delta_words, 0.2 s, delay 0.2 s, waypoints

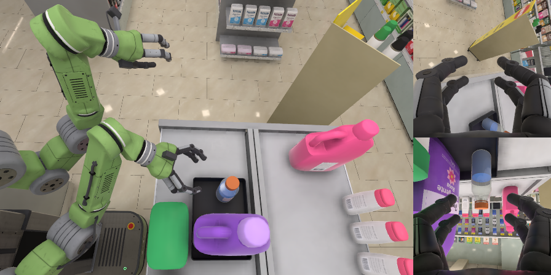R 14 606 175, 78 61 -13, 14 2 99, 76, tips 19 -46 147, 18 46 146, -18 46 146, -18 -46 146. L -103 464 477, 58 64 50, 79 -59 -16, 44, tips 19 30 147, 18 -30 147, -18 -30 146, -18 29 146. Camera 799, 7 90 43, 100 -7 0

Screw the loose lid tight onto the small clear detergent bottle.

done
